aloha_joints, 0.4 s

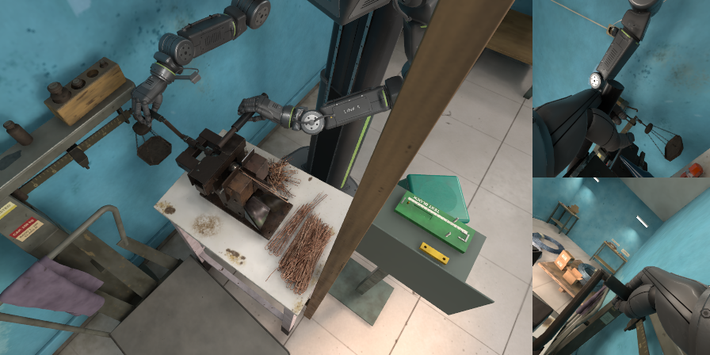R joints 2 12 -14 104 20 -37 -7, 538 -115 265, 43 19 -88, 83 31 47, 0, tips 10 40 103, 17 41 105, 2 41 105, -10 38 101, -23 40 92. L joints -30 10 -26 99 -57 30 33, 282 -41 194, 59 -53 -61, -23 61 -76, 23, tips 13 -22 104, 17 -58 106, 3 -57 105, -11 -58 102, -23 -62 92. Torso joints 945. Base. Camera 591 525 925, -27 -42 -87, -82 57 -2
[-0.523, 0.169, -0.458, 1.732, -0.987, 0.522, 0.573, 0.29, 0.013, -0.022, 0.104, 0.017, -0.058, 0.106, 0.003, -0.057, 0.105, -0.011, -0.058, 0.102, -0.023, -0.062, 0.092, 0.027, 0.215, -0.248, 1.812, 0.352, -0.649, -0.115, 0.00, 0.010, 0.040, 0.103, 0.017, 0.041, 0.105, 0.002, 0.041, 0.105, -0.010, 0.038, 0.101, -0.023, 0.040, 0.092, 0.945, 0.000, 0.000, 0.000]

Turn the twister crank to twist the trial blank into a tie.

[-0.523, 0.154, -0.440, 1.706, -0.973, 0.556, 0.543, 0.27, 0.013, -0.021, 0.104, 0.017, -0.054, 0.105, 0.003, -0.057, 0.105, -0.011, -0.058, 0.102, -0.023, -0.060, 0.092, 0.009, 0.224, -0.247, 1.836, 0.330, -0.658, -0.095, 0.00, 0.015, 0.055, 0.095, 0.016, 0.026, 0.098, 0.004, 0.035, 0.102, -0.010, 0.038, 0.101, -0.023, 0.040, 0.092, 0.944, 0.000, 0.000, 0.000]
